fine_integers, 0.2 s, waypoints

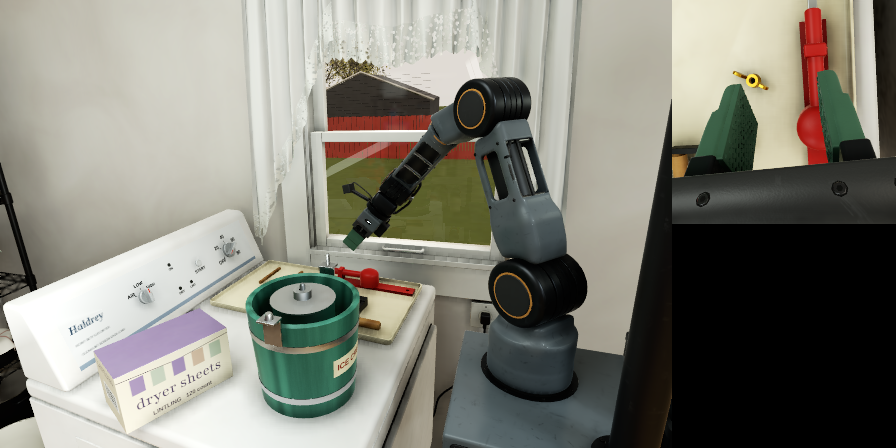R 502 -259 149, 62 3 -78, 3 -100 -1, 44. Base. Camera 138 698 525, 38 -87 -31, -92 -39 -4
50154,-25893,14934,-29486,-393,-10243,4372,0,0,0

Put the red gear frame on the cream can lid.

50881,-27949,11305,-29794,497,-10259,4372,1,0,0
